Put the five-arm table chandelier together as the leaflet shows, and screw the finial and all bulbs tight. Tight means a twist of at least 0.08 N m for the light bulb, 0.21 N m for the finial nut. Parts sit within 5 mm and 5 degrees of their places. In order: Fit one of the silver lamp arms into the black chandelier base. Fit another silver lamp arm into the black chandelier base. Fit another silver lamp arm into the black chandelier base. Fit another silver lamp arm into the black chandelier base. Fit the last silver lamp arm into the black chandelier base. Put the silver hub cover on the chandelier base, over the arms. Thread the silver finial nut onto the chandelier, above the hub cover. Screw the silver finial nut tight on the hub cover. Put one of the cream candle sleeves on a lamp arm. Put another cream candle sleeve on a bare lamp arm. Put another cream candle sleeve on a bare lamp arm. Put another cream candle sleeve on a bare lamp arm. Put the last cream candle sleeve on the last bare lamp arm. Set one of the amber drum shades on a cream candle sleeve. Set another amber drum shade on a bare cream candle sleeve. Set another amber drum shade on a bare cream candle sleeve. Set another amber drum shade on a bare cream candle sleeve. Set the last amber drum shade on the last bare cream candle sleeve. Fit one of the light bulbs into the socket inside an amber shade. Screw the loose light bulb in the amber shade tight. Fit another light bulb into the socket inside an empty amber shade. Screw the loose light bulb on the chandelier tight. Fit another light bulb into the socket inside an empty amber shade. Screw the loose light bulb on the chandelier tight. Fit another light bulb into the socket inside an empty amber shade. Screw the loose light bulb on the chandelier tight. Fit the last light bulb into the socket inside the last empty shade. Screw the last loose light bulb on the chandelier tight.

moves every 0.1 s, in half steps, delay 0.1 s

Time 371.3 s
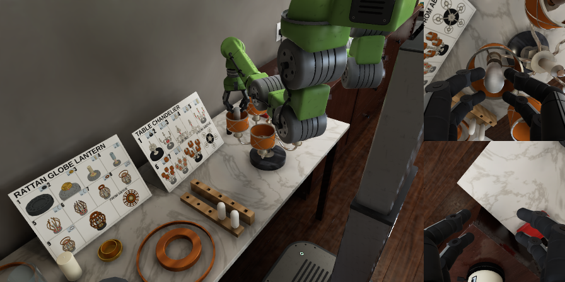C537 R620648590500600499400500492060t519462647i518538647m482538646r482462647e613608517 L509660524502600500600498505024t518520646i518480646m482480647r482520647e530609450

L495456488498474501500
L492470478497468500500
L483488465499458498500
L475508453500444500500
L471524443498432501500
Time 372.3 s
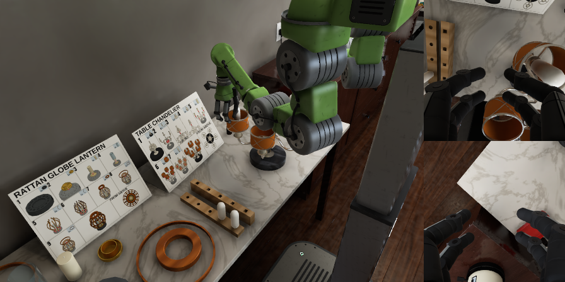C537 R620648590500600499400500492060t519462647i518538647m482538646r482462647e613608517 L498661502502600501545499589024t518520646i518480646m482480647r482520647e530616436

L468534435498420501500
L468534435497420500500
L466534434497420500500
L466534434498420501500
L466532434498420501500
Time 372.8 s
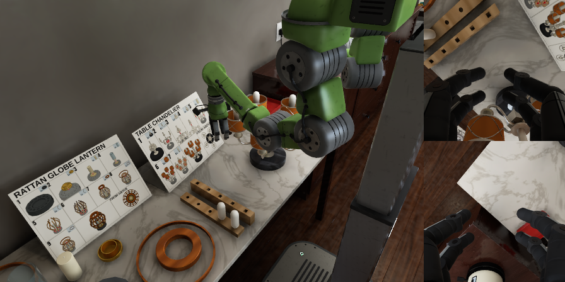C537 R620648590500600499400500492060t519462647i518538647m482538646r482462647e613608517 L489670485501600501472500596024t518520646i518480646m482480647r482520647e531626425

L466532434498420501500
L468534435497420500500
L468534435499420498500
L466532434500420500500
L466534434498420501500
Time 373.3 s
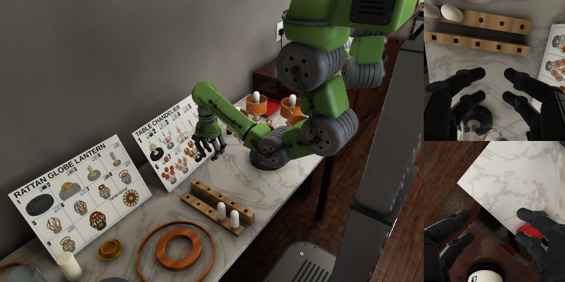C537 R620648590500600499400500492060t519462647i518538647m482538646r482462647e613608517 L480679468501600501414501551024t519520646i518480646m482480647r482520647e533635416

L468534435498422501500
L469532437498422501500
L471534443498430501500
L476542452498442501500
L484546466500458500500
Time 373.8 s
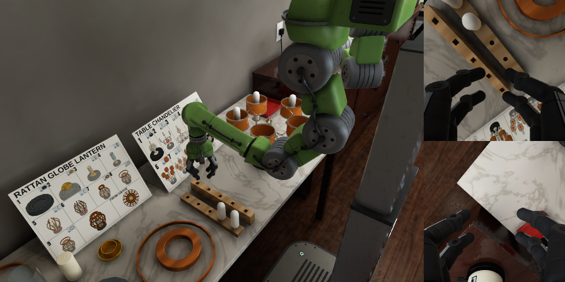C537 R620648590500600499400500492060t519462647i518538647m482538646r482462647e613608517 L471688452500600501401500484024t518520646i518480646m482480647r482520647e535641411

L491544481500476500500
L496532490
L499516496500498503500
hold
L502498499500500500500
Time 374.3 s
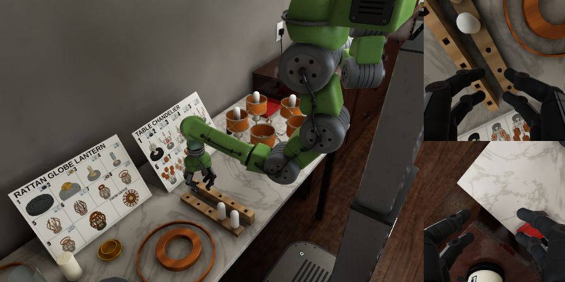C537 R620648590500600499400500492060t519462647i518538647m482538646r482462647e613608517 L469697449500600501405500468024t518520646i518480646m482480647r482520647e536644410

hold
hold
L500500497 B496500500
B485500500
B470500500
B457500501
